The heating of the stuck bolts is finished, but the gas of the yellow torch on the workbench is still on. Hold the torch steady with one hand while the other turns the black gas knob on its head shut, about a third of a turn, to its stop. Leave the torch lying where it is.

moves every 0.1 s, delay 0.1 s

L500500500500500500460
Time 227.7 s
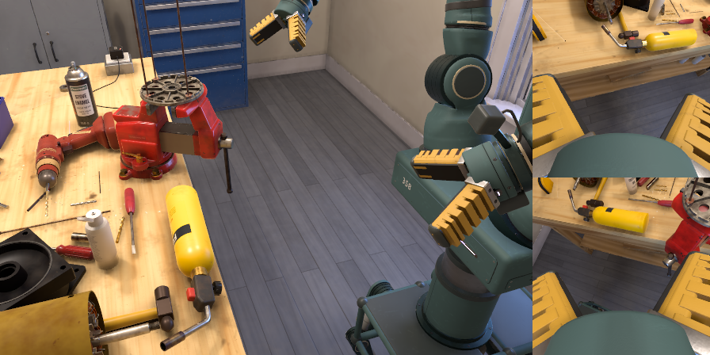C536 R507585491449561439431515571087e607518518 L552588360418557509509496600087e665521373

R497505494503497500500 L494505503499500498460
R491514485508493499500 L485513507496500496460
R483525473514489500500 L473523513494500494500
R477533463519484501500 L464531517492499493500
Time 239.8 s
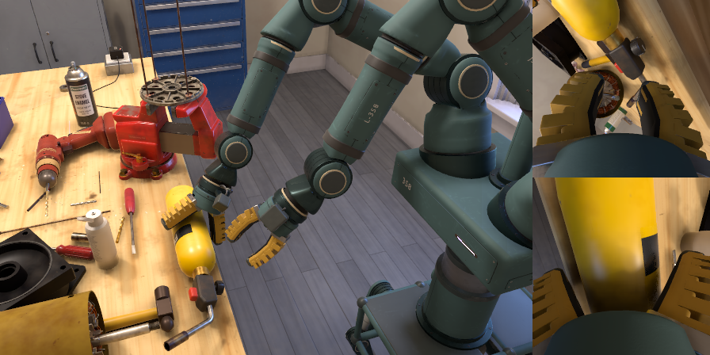C536 R464660423454577456423441477083e529560482 L494641394428567479565552444035e575539420

R503494502
R505486504
R506475507
R507464507
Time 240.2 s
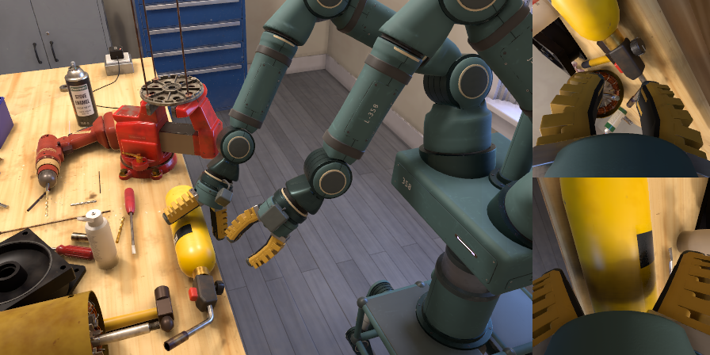C536 R466656424454577456423441477083e530557483 L494641394428567479565552444035e575539420

R506454506
R505449505
R503453503
R501464501
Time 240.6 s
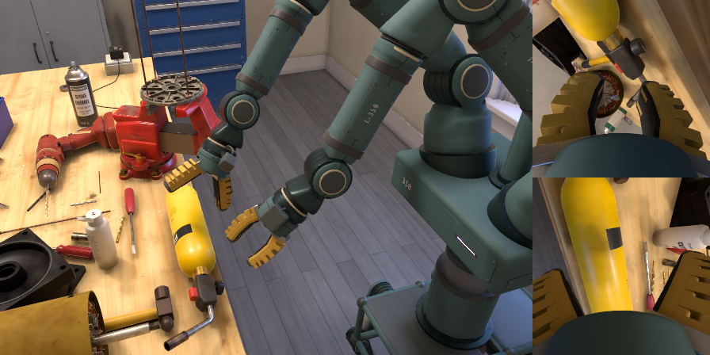C536 R468637426454577456423441477083e539544486 L494641394428567479565552444035e575539420

R500480500
hold
R500500500
hold
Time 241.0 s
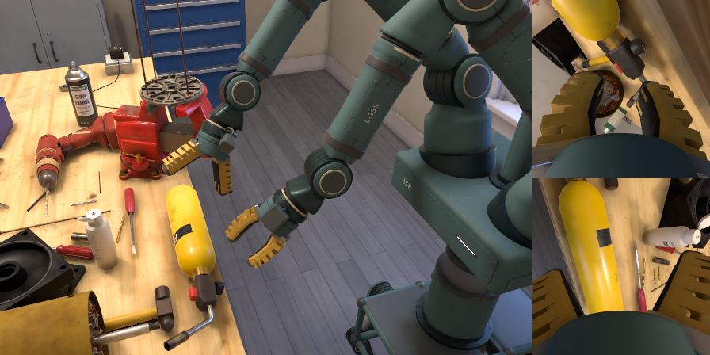C536 R468630427454577456423441477083e544539486 L494641394428567479565552444035e575539420

hold
hold
hold
hold
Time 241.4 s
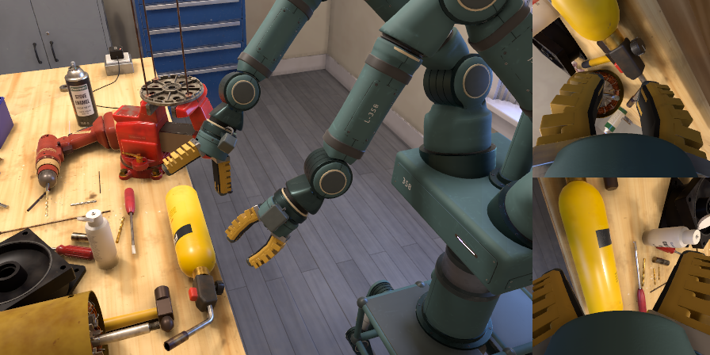C536 R468630426454577456423441477083e544539486 L494641394428567479565552444035e575539420

hold
hold
hold
hold
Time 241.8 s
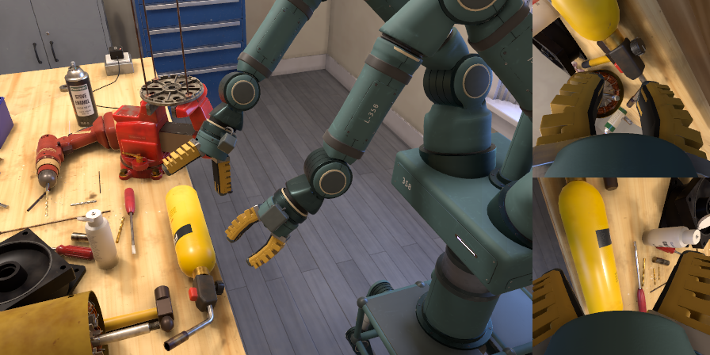C536 R468630426454577456423441477083e544539486 L494641394428567479565552444035e575539420

done
